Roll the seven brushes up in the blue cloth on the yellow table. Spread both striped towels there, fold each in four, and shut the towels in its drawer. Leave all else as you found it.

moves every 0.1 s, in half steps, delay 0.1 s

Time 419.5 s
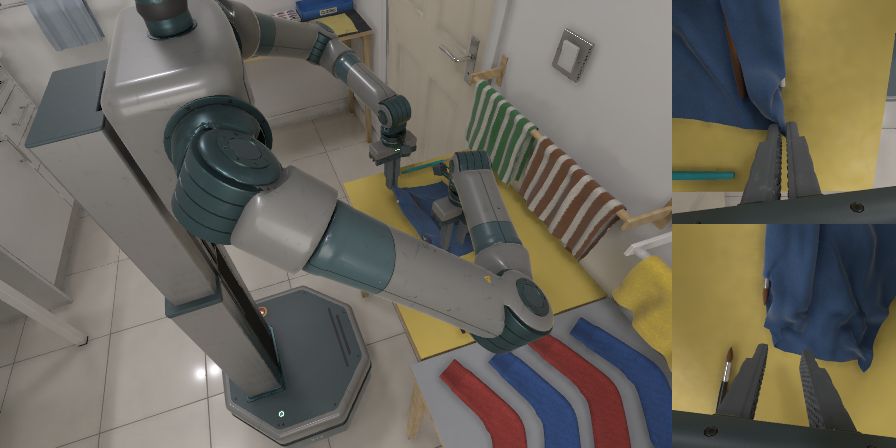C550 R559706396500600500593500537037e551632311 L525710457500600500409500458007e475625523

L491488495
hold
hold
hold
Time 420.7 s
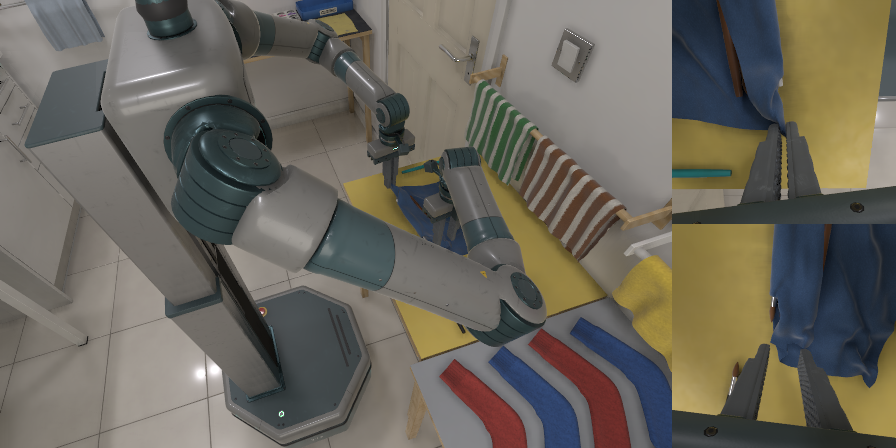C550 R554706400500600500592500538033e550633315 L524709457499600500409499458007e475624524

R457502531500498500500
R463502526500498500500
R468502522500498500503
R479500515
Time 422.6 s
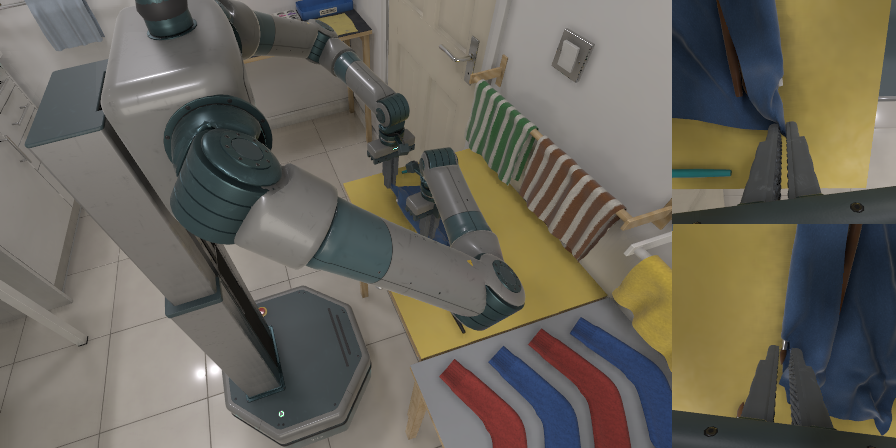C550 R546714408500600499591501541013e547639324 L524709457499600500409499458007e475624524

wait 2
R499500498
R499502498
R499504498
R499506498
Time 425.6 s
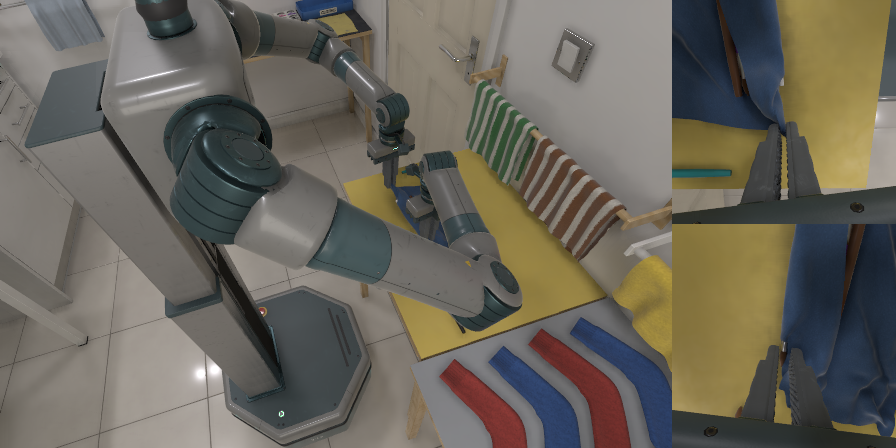C550 R546715408500600499591500542013e546640324 L524709457499600500409499458007e475624524

R504486495500504500500
R506486495500510500500
R508486494501520498500
R508486494501530498505
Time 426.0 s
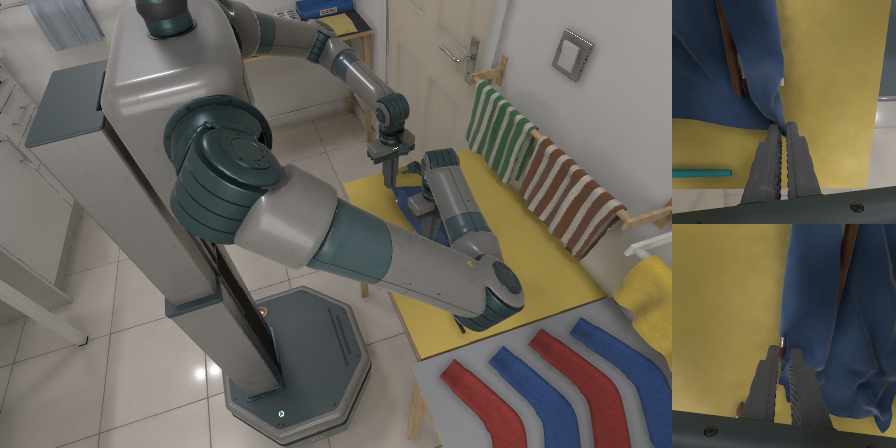C550 R547713408500600500593500538013e547639323 L524709457499600500409499458007e475624524

R511486493500536500500
R511486493500540500500
R512488493500542500500
R512490493500544500504
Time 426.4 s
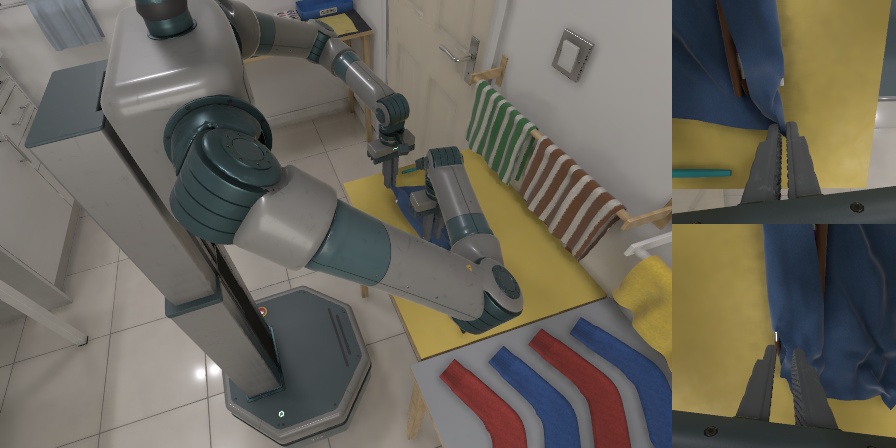C550 R548711407500600500598500521018e546640322 L524709457499600500409499458007e475624524

R515490492500546500500
R515490492500546500503
R517492493501546498500
R515492492501544498503
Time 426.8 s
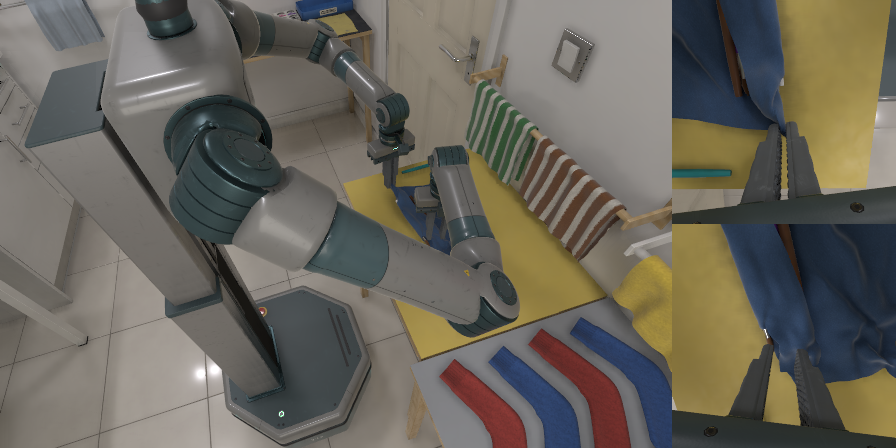C550 R551710406500600500600500493025e545642321 L524709457499600500409499458007e475624524

R517492493501544498500
R517492493500544500504
R517494493500544500500
R515494492500544500500
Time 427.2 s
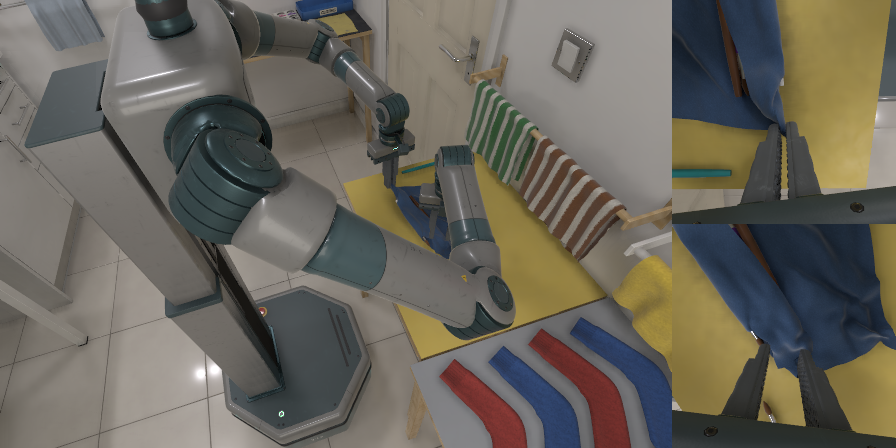C550 R554709405500600500596500473032e544643321 L524709457499600500409499458007e475624524

R515494492500542500500
R513494491501542498505
R515494492501540498500
R512494493501538498500
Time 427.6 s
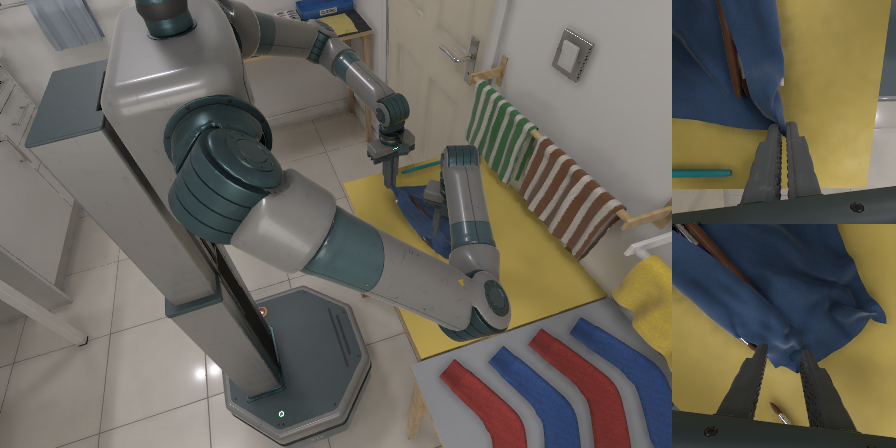C550 R556709404500600500587500451037e543645320 L524709457499600500409499458007e475624524

R512492493500536500500
R511494493500534500504
R510494495500532500500
R510494495500530500500
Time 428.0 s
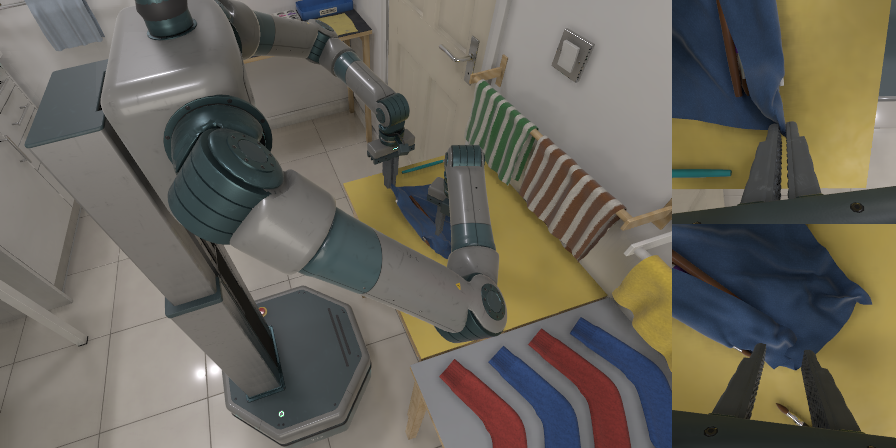C550 R558708403500600500576500435041e541646320 L524709457499600500409499458007e475624524

R510492495500528500500
R508492494500526500503
R508494494501522498500e501498498
R506494495501520498500
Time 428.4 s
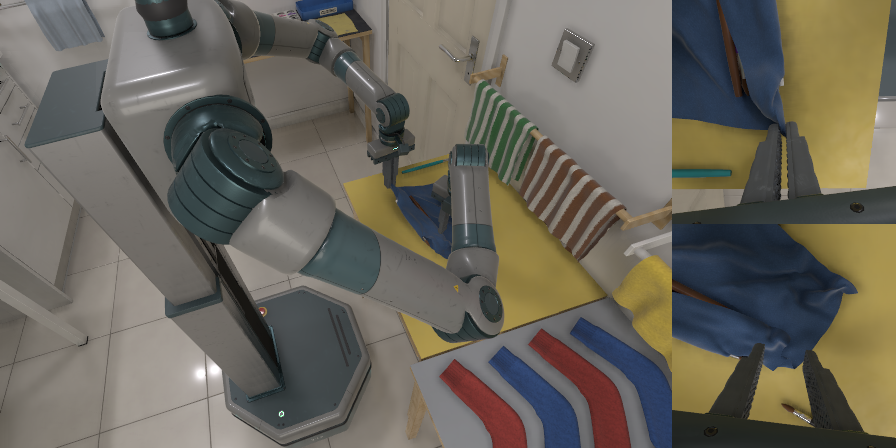C550 R560707403500600500565500424044e540647320 L524709457499600500409499458007e475624524

hold
hold
hold
hold
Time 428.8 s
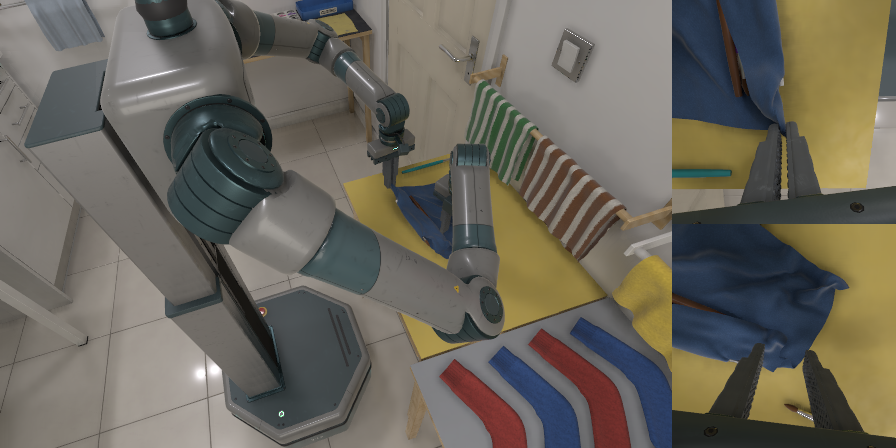C550 R561706402501600500560500420044e541647320 L524709457499600500409499458007e475624524

hold
R498498499500500500503
R498500499500494500500
R498502499500488500494
R499504498500480500500
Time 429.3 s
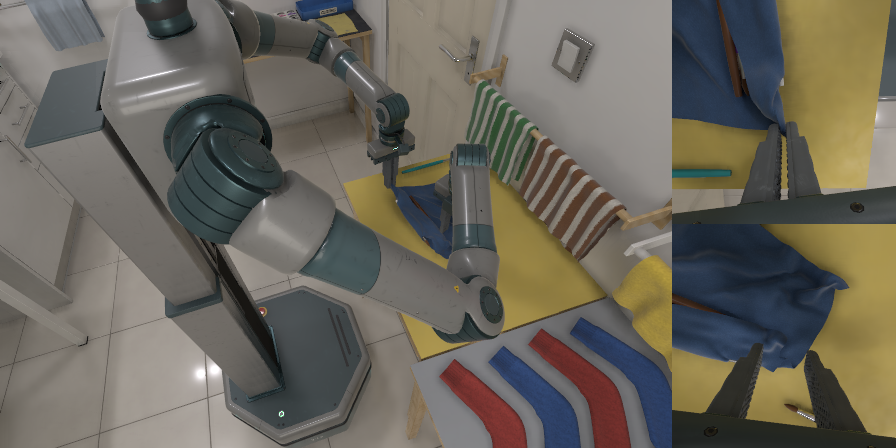C550 R561706402501600500560500420047e541647320 L524709457499600500409499458007e475624524

R499506498500474500500
R499506498500470500500
R499508498500466500494
R500508500500462500500
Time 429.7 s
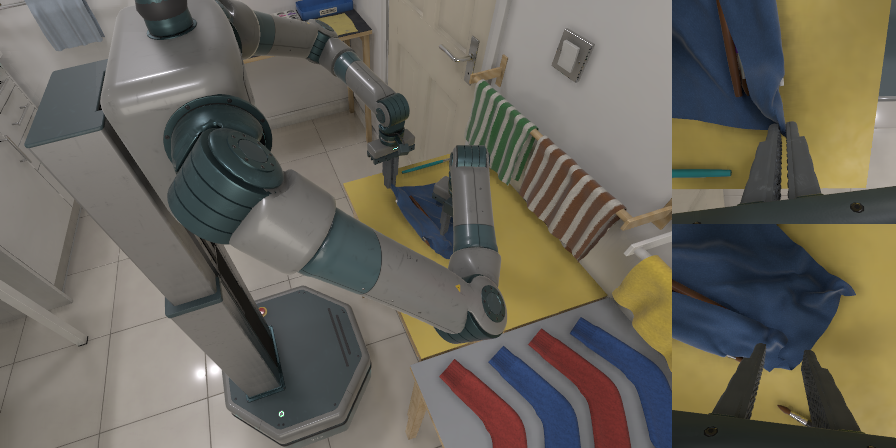C550 R561708402501600500570499428041e541646320 L524709457499600500409499458007e475624524

R498510499500460500500
R498510499500456500500
R499510498500456500494
R501510498500454500500
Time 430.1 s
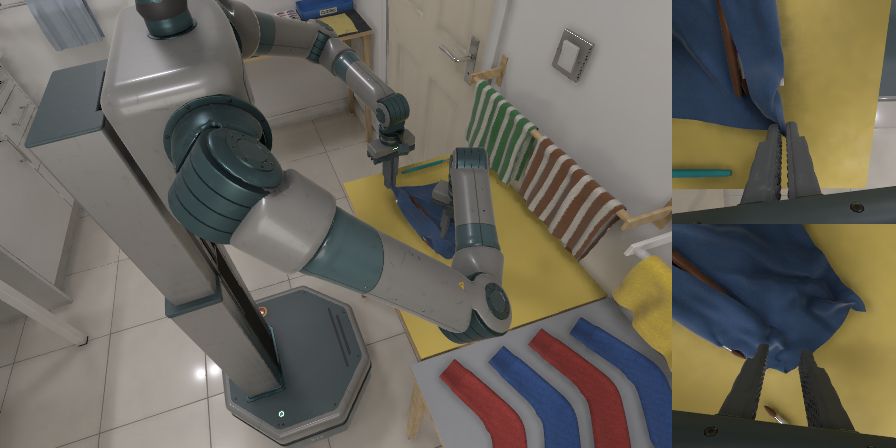C550 R561709402501600500583499444035e543644319 L524709457499600500409499458007e475624524

R501510498500454500497
R499510498500454500500
R499510498502456501500
R499508498500458500500
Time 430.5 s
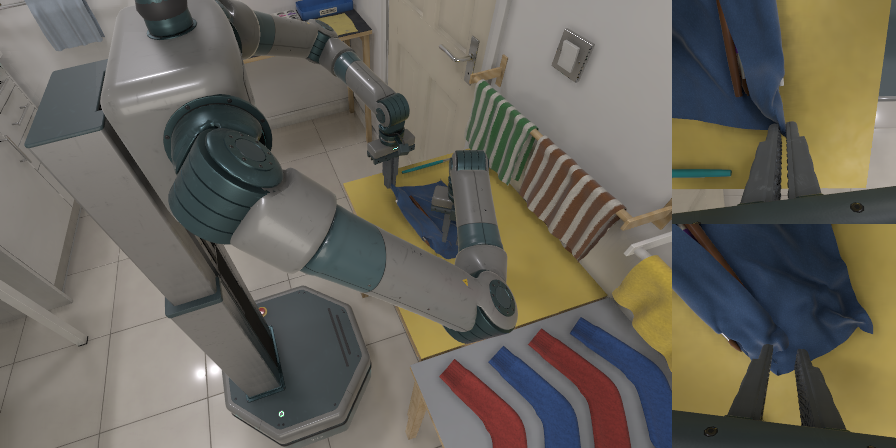C550 R561711402501600500594499467026e544642319 L524709457499600500409499458007e475624524

R499508498500462500496
R500508500500464500500
R499508498500468500500
R498506499500472500500
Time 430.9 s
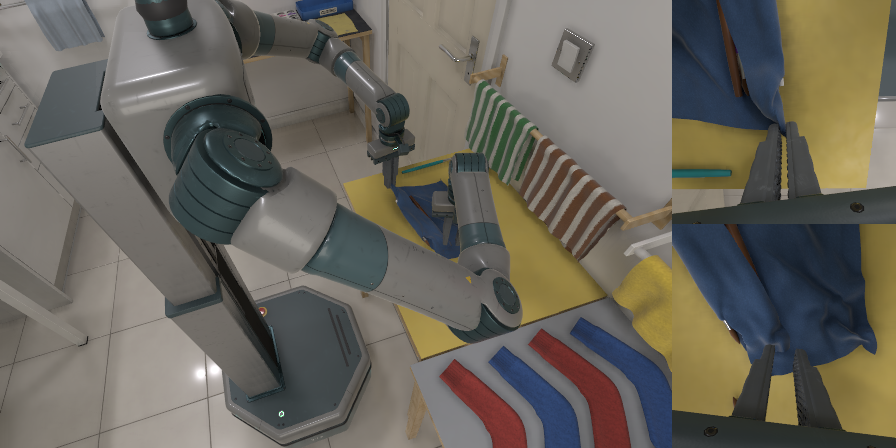C550 R561713402500600500599500488022e545641319 L524709457499600500409499458007e475624524

R499504498500476500500
hold
R499500498500492500503
hold
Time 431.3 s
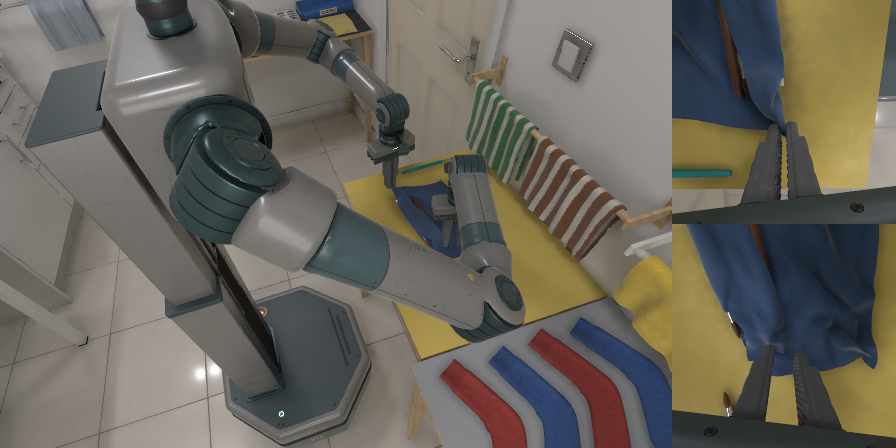C550 R561714402500600500600500502022e546640319 L524709457499600500409499458007e475624524

R498498499500498500495
hold
hold
hold
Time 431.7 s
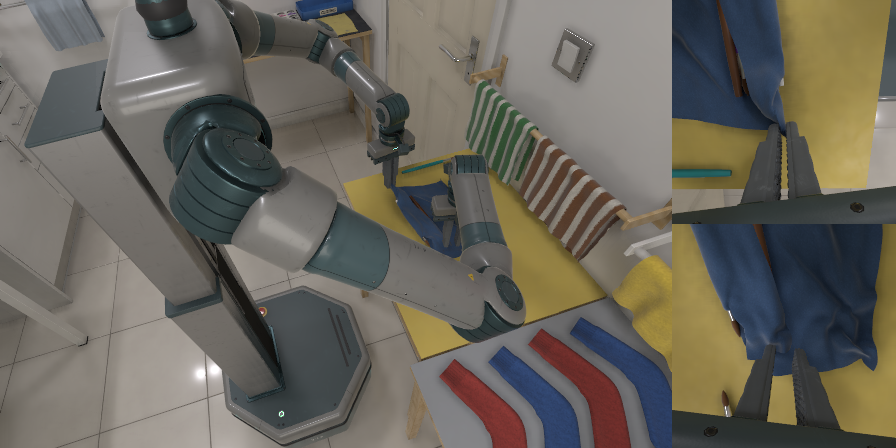C550 R561714402500600500600500503020e546640319 L524709457499600500409499458007e475624524

hold
hold
R500500500
hold
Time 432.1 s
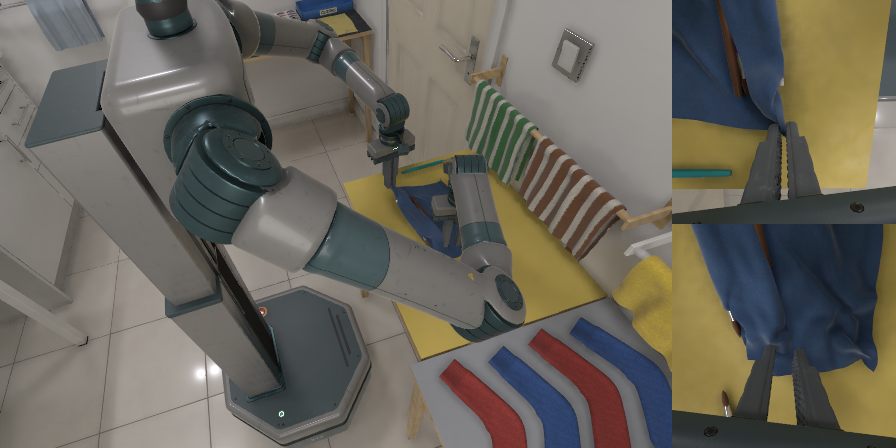C550 R561714402500600500600500503020e546640319 L524709457499600500409499458007e475624524

R498504499
R499506498
R499508498
R499508498
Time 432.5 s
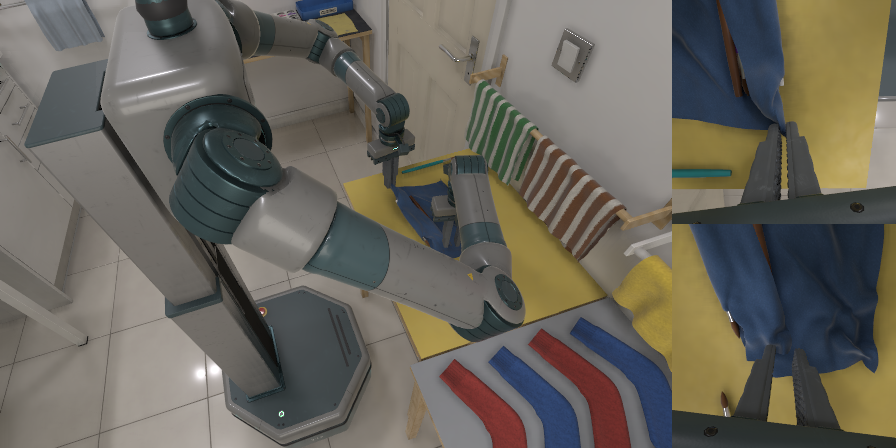C550 R561715402500600500600500503020e546640319 L524709457499600500409499458007e475624524

R498508499
R498508499
R498508499
R498508499
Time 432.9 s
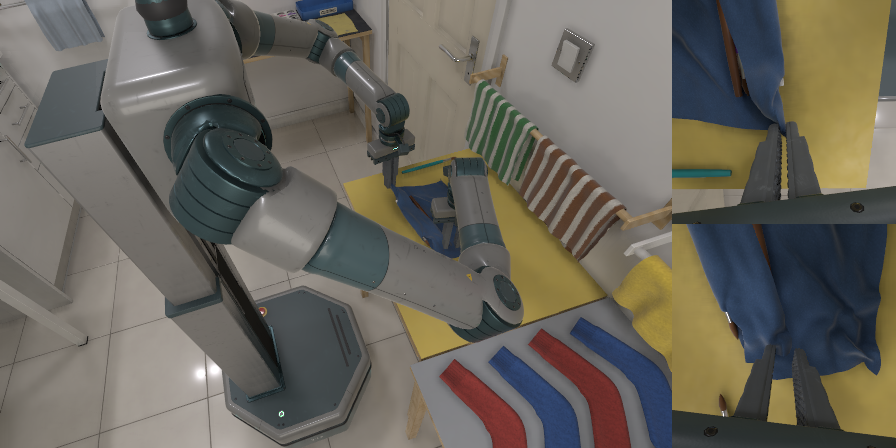C550 R561716402500600500600500503020e546640319 L524709457499600500409499458007e475624524

R499508498
R499508498
R499508498
R498498499
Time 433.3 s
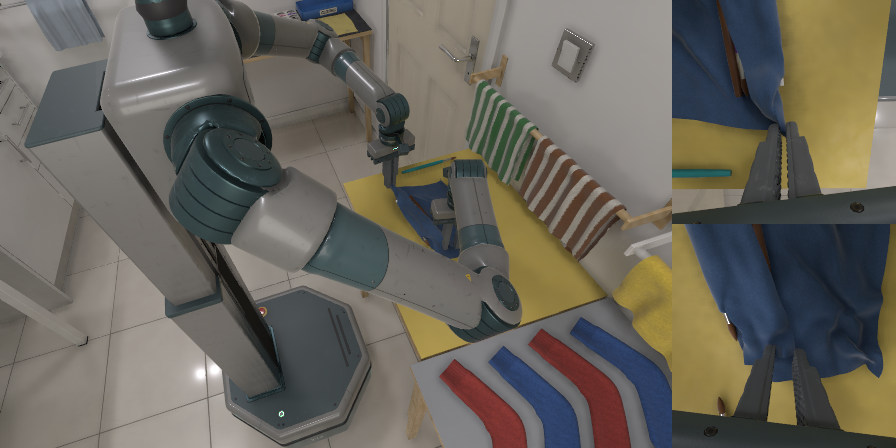C550 R561717402500600500600500504020e545641319 L524709457499600500409500458007e475624524

hold
hold
R499498498
hold
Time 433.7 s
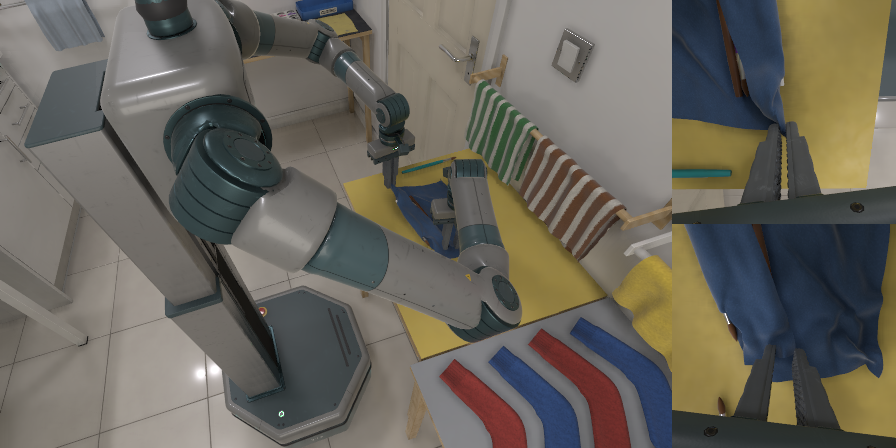C550 R561717402500600500600500503020e545641319 L524709457499600500409499458007e475624524

hold
hold
R499498498500500500496
hold
R500498500500500500492
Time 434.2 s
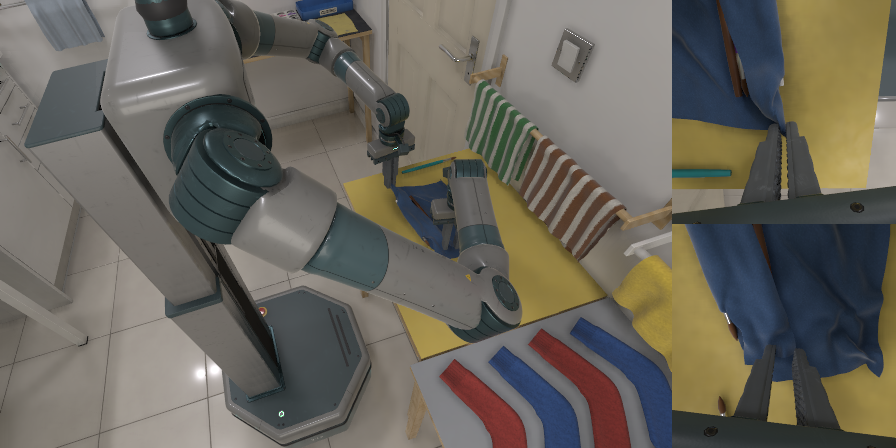C550 R561717402500600500600500503020e545641319 L524709457499600500409499458007e475624524

hold
R500498500
hold
R501498498501500498497
